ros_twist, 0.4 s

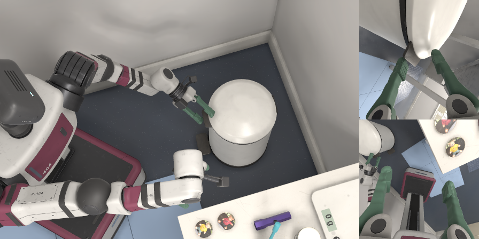R 491 96 837, 2 1 -100, 0 -100 -1, 100. L 344 424 371, 85 -11 -51, 51 42 75, 48. Camera 689 -176 2313, -20 26 -94, 87 48 -5

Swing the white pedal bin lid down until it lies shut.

right_twist: {linear: {x: 0.000, y: 0.000, z: 0.000}, angular: {x: 0.00, y: 0.00, z: 0.00}}
right_gripper: {position: 0.100}
left_twist: {linear: {x: -0.051, y: -0.042, z: 0.038}, angular: {x: 0.00, y: 0.00, z: 0.00}}
left_gripper: {position: 0.088}
